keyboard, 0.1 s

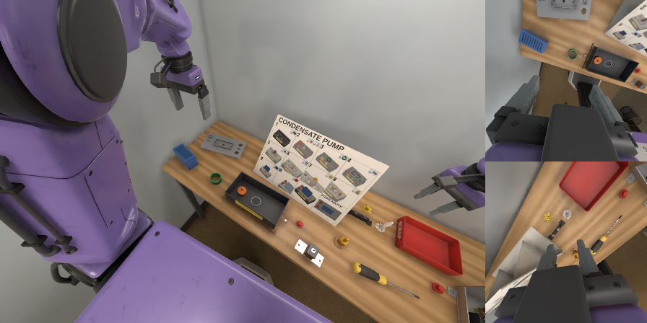R 543 449 187, 0 100 0, 26 0 -97, 40. L -155 302 429, 0 100 0, 89 0 -45, 94. Base. Camera 689, 0 80 60, 100 0 0

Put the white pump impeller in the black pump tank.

R> d3 f23 s1 q2
